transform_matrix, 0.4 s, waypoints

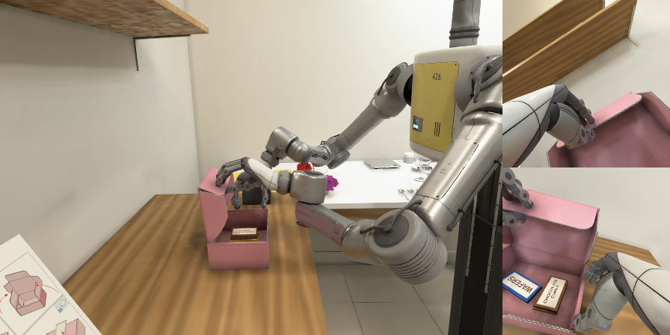R 605 -147 89, 4 35 -94, 98 -22 -4, 69, tips 12 8 133, 25 93 135, 6 93 135, -11 94 131. L 668 -2 204, 86 -18 -48, -48 3 -88, 13, tips 16 -36 135, 26 -62 136, 6 -69 137, -12 -66 134. Base. Camera 603 935 489, -1 -97 -25, -100 2 -5
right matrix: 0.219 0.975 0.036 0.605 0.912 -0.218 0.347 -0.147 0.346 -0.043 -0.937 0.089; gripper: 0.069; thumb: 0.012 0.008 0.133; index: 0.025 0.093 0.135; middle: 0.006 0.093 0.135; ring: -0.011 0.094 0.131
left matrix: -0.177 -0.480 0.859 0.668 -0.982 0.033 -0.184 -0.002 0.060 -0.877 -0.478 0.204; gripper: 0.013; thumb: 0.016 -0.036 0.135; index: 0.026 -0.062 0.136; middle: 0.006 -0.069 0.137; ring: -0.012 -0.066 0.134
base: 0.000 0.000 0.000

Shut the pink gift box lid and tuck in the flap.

right matrix: 0.216 0.976 0.039 0.604 0.915 -0.216 0.341 -0.147 0.341 -0.038 -0.939 0.076; gripper: 0.066; thumb: 0.012 0.010 0.134; index: 0.025 0.091 0.136; ring: -0.011 0.093 0.131
left matrix: -0.179 -0.502 0.846 0.660 -0.982 0.033 -0.188 -0.003 0.067 -0.865 -0.498 0.197; gripper: 0.016; thumb: 0.016 -0.036 0.134; index: 0.025 -0.068 0.136; middle: 0.006 -0.066 0.134; ring: -0.012 -0.068 0.132
base: 0.000 0.000 -0.001
